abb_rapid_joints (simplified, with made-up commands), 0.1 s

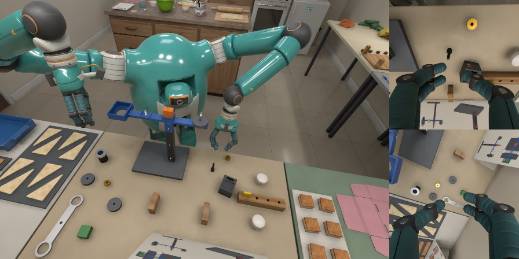R joints 110 99 -61 118 119 -105 53, 328 -324 425, 19 1 -98, 98 -5 19, 30, tips 0 -24 145, 12 23 146, -12 23 147. L joints 119 61 -114 131 86 -48 -33, 366 115 158, 19 -14 -97, 57 82 -1, 26, tips 0 22 145, 12 -21 147, -12 -21 146. Torso joints 486. Base. Camera 796 -199 805, -63 27 -73, 35 93 4
T_ROB_R: MoveAbsJ [110.1,99.1,-61.0,117.8,118.7,-105.1,52.7], v10, fine, tool0;
T_ROB_R: g_MoveTo 29.9;
T_ROB_R: Set_thumb [0.0,-23.8,145.2];
T_ROB_R: Set_index [11.5,23.1,146.4];
T_ROB_R: Set_middle [-11.5,23.2,146.8];
T_ROB_L: MoveAbsJ [119.4,60.9,-114.3,131.1,85.7,-47.9,-32.6], v10, fine, tool0;
T_ROB_L: g_MoveTo 25.8;
T_ROB_L: Set_thumb [0.0,22.1,145.5];
T_ROB_L: Set_index [11.5,-20.7,146.9];
T_ROB_L: Set_middle [-11.5,-21.0,146.4];
Set_torso [486.1];
Set_base [0.0,0.0,0.0];

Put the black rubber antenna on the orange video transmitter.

T_ROB_R: MoveAbsJ [108.3,101.4,-61.1,115.7,116.4,-104.9,44.9], v200, fine, tool0;
T_ROB_R: g_MoveTo 30.1;
T_ROB_R: Set_thumb [0.0,-23.5,145.1];
T_ROB_R: Set_index [11.5,23.2,146.4];
T_ROB_R: Set_middle [-11.5,22.5,146.7];
T_ROB_L: MoveAbsJ [113.3,52.9,-115.0,127.3,77.0,-44.1,-28.7], v400, fine, tool0;
T_ROB_L: g_MoveTo 26.0;
T_ROB_L: Set_thumb [0.0,21.6,145.4];
T_ROB_L: Set_index [11.5,-20.8,146.9];
T_ROB_L: Set_middle [-11.5,-21.1,146.3];
Set_torso [487.7];
Set_base [0.0,0.1,0.0];
